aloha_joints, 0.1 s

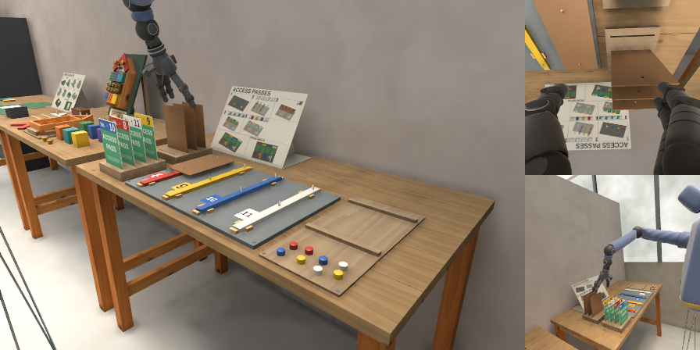R joints 108 6 -112 99 -66 -8 92, 807 144 240, 38 3 -92, 0 100 4, 152, tips 0 -88 177, 15 87 178, -15 86 178. Torso joints 790. Base. Camera 112 -1089 444, 63 70 -35, 74 -67 -1
[1.890, 0.110, -1.960, 1.722, -1.154, -0.138, 1.614, 0.99, 0.000, -0.088, 0.177, 0.015, 0.087, 0.178, -0.015, 0.086, 0.178, 0.790, 0.000, 0.000, 0.000]

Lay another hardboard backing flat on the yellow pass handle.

[1.883, 0.041, -1.947, 1.676, -1.164, -0.128, 1.640, 0.99, 0.000, -0.088, 0.177, 0.015, 0.086, 0.178, -0.015, 0.086, 0.178, 0.789, 0.000, 0.000, 0.001]
